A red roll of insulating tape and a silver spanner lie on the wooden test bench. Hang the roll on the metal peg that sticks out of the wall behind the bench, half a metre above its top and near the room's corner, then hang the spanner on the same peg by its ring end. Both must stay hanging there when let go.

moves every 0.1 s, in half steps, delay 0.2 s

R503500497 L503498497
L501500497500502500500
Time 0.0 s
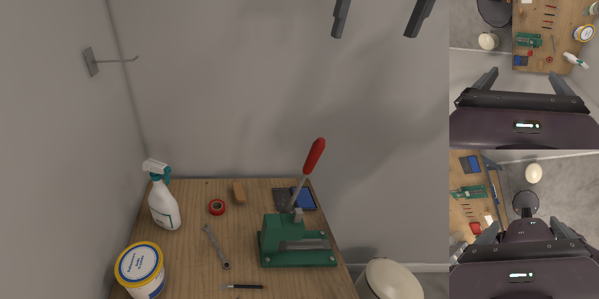C537 R670517344500600500600500501110e738498302 L561523356500600499400500498110e625500308

L490504498497506503500
L473514499492516506500
L452526501484526509500
L433536505480536513500
L413546511476548515500
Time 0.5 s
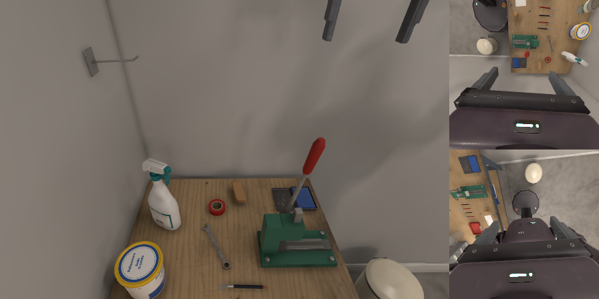C537 R671517344500600500600500501110e738498302 L555527356495600493401496510110e622501311

L396556517471558515500
R503498497 L381568523470568515500
L371580534469580514500
L367594545468588512500
L367610555467594510500
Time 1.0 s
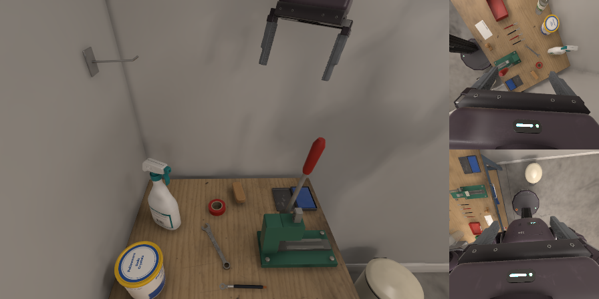C537 R670517344500600500600500501110e738498302 L525544363473593476425495566110e609506322

L374624566470600506500
L385640572475604502500e436558543
L404652570480604498500e437564540
L428662564485604496500e434568533
L449662557492602492500e433570522
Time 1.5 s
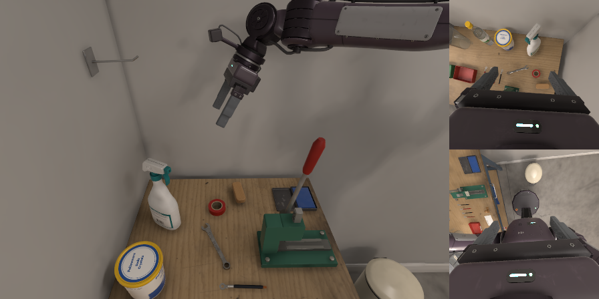C537 R670517344500600500600500501110e739498302 L491581381451587488509518598110e592521334

L472658545499596492500e434574518
L494648531505590491500e439572511
L512634517510582489500e443572503
L522612506515572489500e444570496
L530592494519562489500e450564489
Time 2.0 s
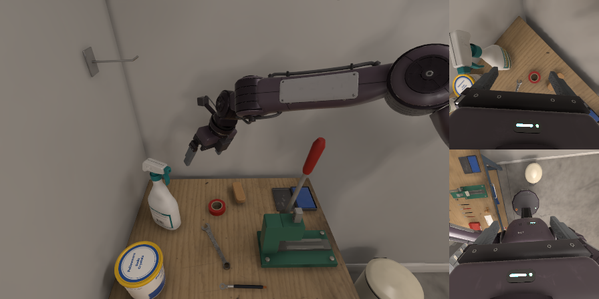C537 R670517344500600500600500501110e739498302 L484623392465590526582516555110e575539339

L533572486522550490500e455560487
L531554480521542493500e461552484
L528536479519534494500e466544482
L524524481517524495500e473534483
L519516483514516496500e479528487
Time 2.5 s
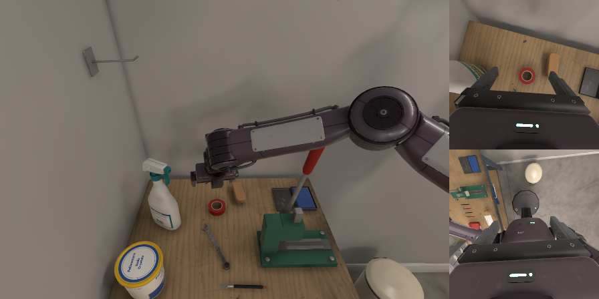C537 R670516344500600500600500501110e739498302 L491642389490585552599503514110e565553336

L514508487510510498500
L508502492506506498500
L505498496
L503496497500500500500
hold
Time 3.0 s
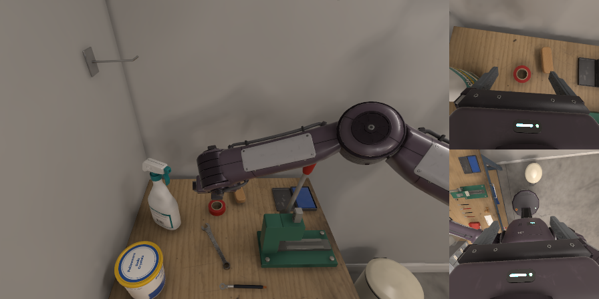C537 R671517344500600500600500501110e739498302 L494645387497581559600500505110e561557333

hold
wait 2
L505496496
hold
L505496496
hold
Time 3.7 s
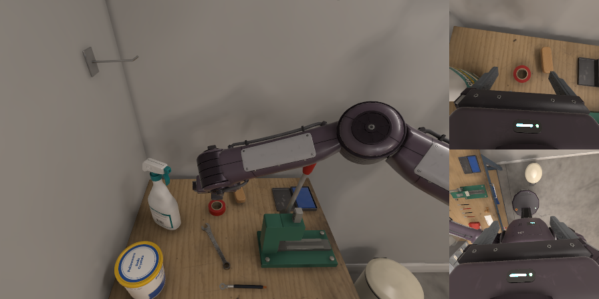C537 R670517344500600500600500501110e739498302 L494645387497581559600500505110e562556334

hold
L504498498500500500476
L502506499
L503520501
L501542502
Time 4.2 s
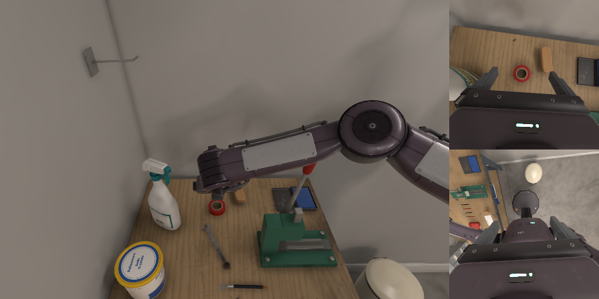C537 R671517344500600500600500501110e739498302 L494646387497581559600500505110e562557334

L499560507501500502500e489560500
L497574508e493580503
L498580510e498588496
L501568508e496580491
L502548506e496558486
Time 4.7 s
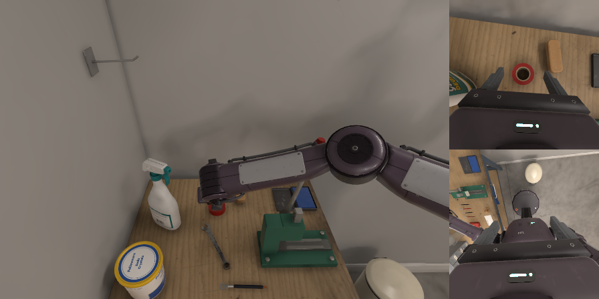C537 R670517344500600500600500501110e739498302 L493664389497581559600500505086e560573334

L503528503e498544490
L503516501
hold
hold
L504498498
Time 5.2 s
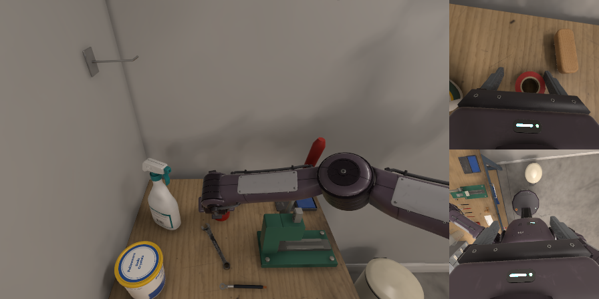C537 R671516344500600500600500501110e739498302 L493672391497581559600500505086e560583332

hold
L505496496500500500524
L505488496
L506480498
L506464498e507488512
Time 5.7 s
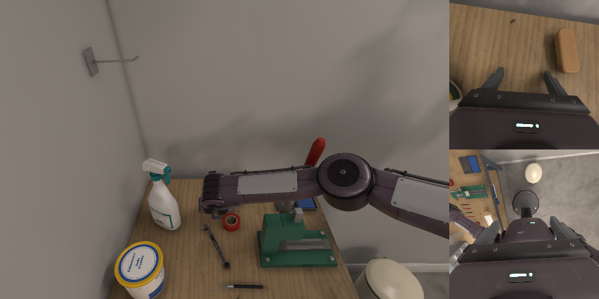C537 R670517344500600500600500501110e739498302 L493672390497581559600500505086e560582332

L504448498
L499430503503498501500
L492414506510494502500
L484404513516492502500
L475400522522488501500
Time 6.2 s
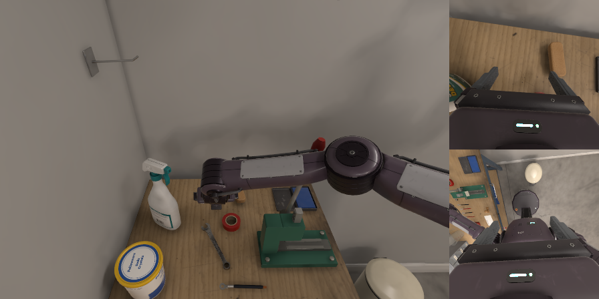C537 R671517344500600500600500501110e739498302 L492656392495579561600501507110e563573337

L465404530526482504500
L460414539527476506500
L460424544524476505500
L461432541519478505500
L469442533513484505500
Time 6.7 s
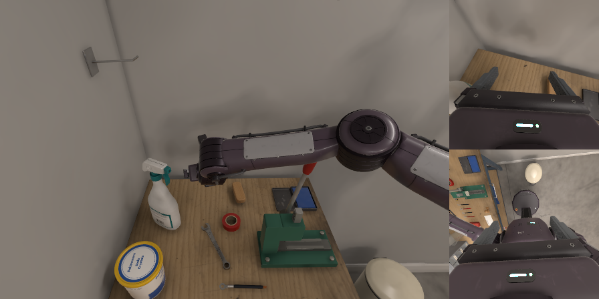C537 R670517344500600500600500501110e739498302 L482632401480563575597500525110e565561337

L479452522508492503500
L488464512
L493478505
hold
hold
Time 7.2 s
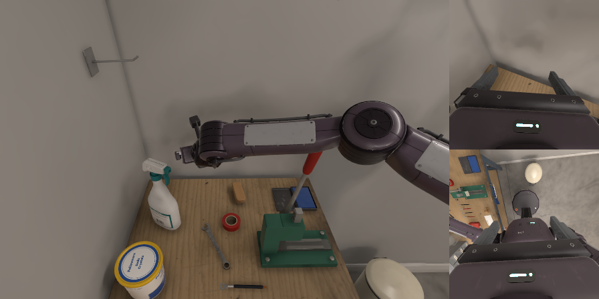C537 R670517344500600500600500501110e739498302 L476621408473557577595500532110e564558336

hold
L504496498
L505496496500500500488
L508500492
L514504487
L525508478498502501500
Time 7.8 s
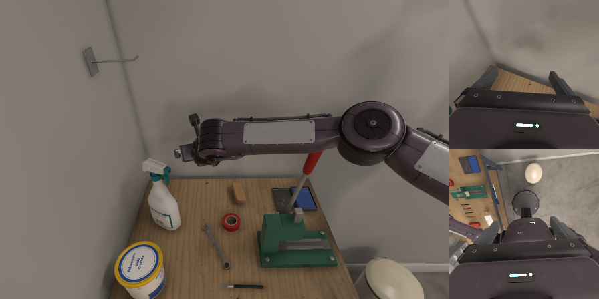C537 R671517344500600500600500501110e739498302 L476621408473558577595500532110e564558336

L538510468496504500500
L556512454489508496500
L572512440484510494500
L582518432477514492500e532478519
L581528426472520490500
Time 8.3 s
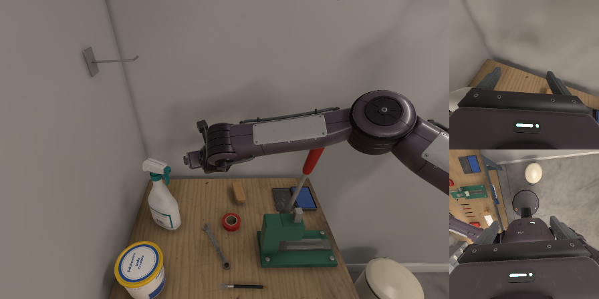C537 R670517344500600500600500501110e739498302 L486624399478562575596501528098e572553342

L568542427473526494500e499496498
L556560432480532498500e477496482
L540576441484532498500e462506473
L526586449487526499500e463528479
L516586467491518500500e471546489
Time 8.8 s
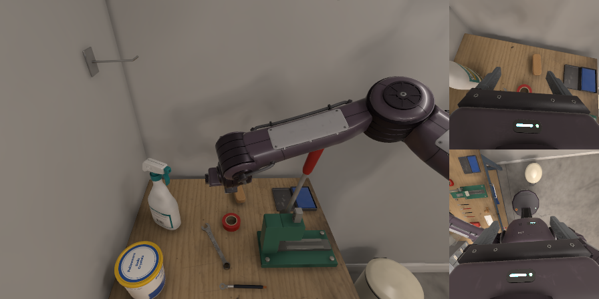C537 R671516344500600500600500501110e739498302 L503636381496578563600501506098e571551340

L511584484494508501500e478550494
L505582496e483554496
L503578501e483562496
L501566497e487556495
L501548497e489540494
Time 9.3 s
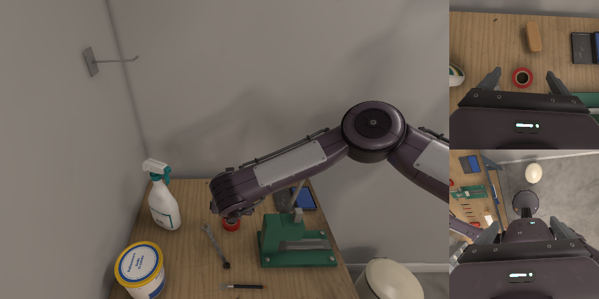C537 R671517344500600500600500501110e739498302 L506661375502582558600501495098e565564339

L503530497e494526496
L504516498
L504506498
hold
hold
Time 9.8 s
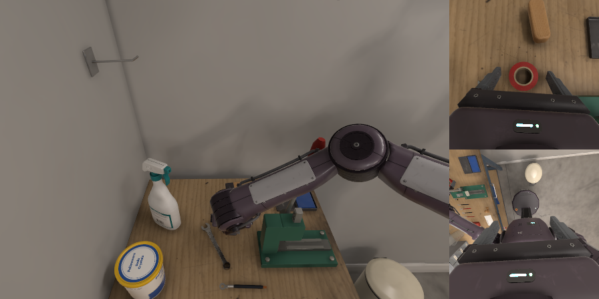C537 R670517344500600500600500501110e739498302 L506671375502582558600501495098e564570338

hold
L500500496502500499482
L499502494502502499460
L500502496500502500460
L503498497500500500460
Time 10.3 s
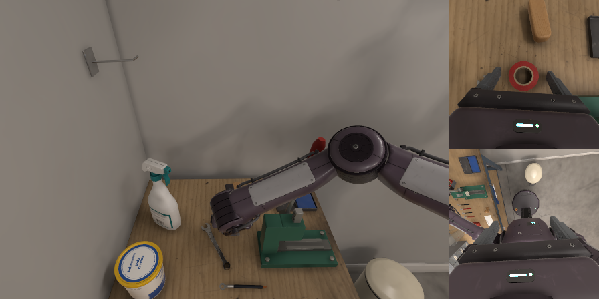C537 R670517344500600500600500501110e739498302 L506672375503581558600500495094e563571337

L504498498500500500460
L504496498500500500460
L503498497500500500490
L501498497500500500490
L501498497500500500490
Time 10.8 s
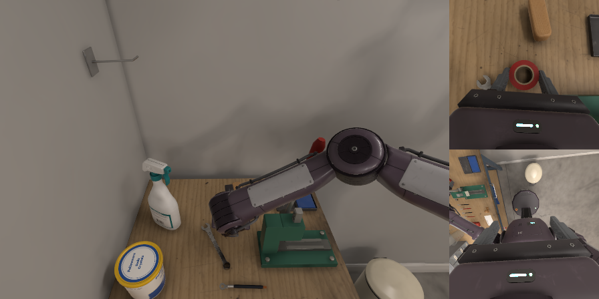C537 R671517344500600500600500501110e739498302 L506672375503581558600500494060e563572337

L501496497
L503488497
L503476497
L504458494
L503436492
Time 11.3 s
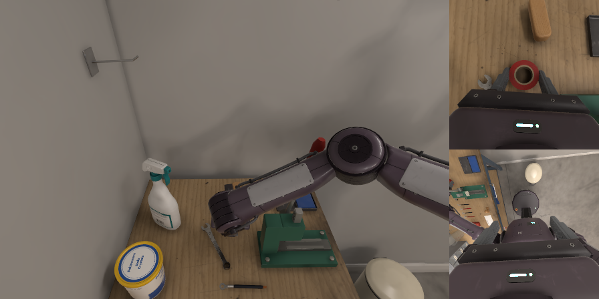C537 R670517344500600500600500501110e739498302 L506670375503581558600500495060e563570337

L504414489
L502396488501500502500e513432501
L493388490500498511500e522418501
L486388493501498522500e542424512
L477390501499496533500e561438524
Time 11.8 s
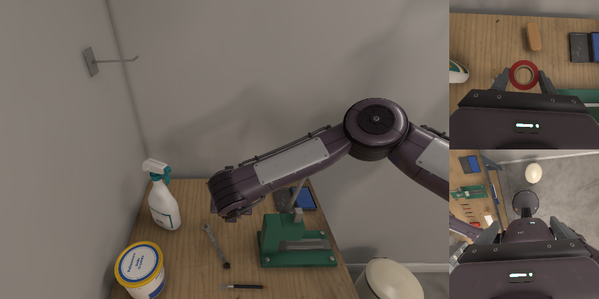C537 R670517344500600500600500501110e739498302 L505646372500581558600504495060e568553339

R504500498 L469394509500492539500
L463398514499490542500
L459400516498488545500e578486534
L458402518498486545500
L457402521499488544500
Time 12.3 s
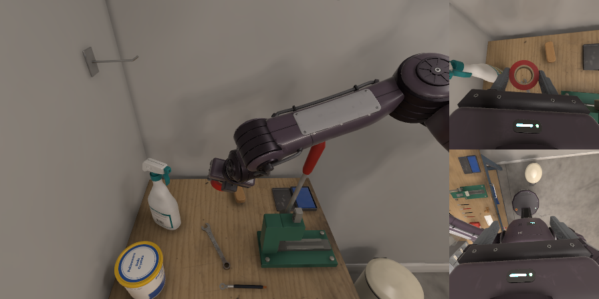C537 R671517344500600500600500501110e739498302 L495617375466576556592539502060e588541347

L457402521500490546500
L459400520503492547500
L462398523505494546500
L465398524505496546500e534506509
L467396525505500546500
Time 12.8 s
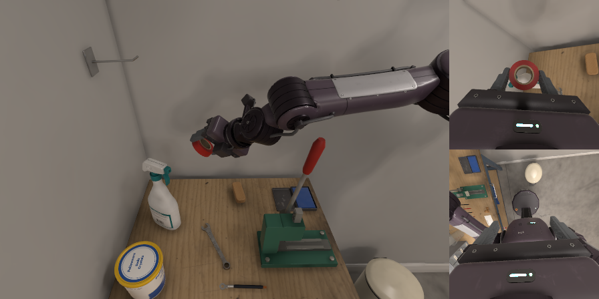C537 R670517344500600500600500501110e739498302 L483590382433553553567574510060e604541352

L472394525503504547500
L474394525503504547500
L475394524503504547500e501512506
L475396522503504547500e493508503
L473400518501502543500e481510502
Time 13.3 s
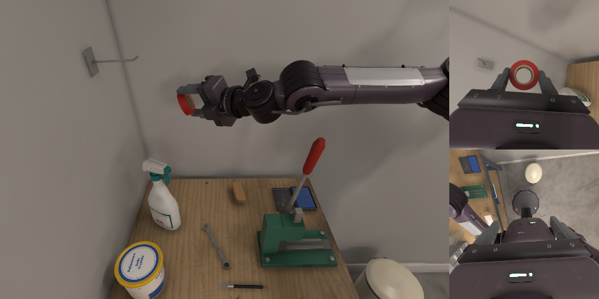C537 R670517344500600500600500501110e739498302 L475562390419518556529595511060e608544353

L467416514502500534500e469510498
L460438509502500525500
L453464503502500514500
L452484499501500506500
L463494496
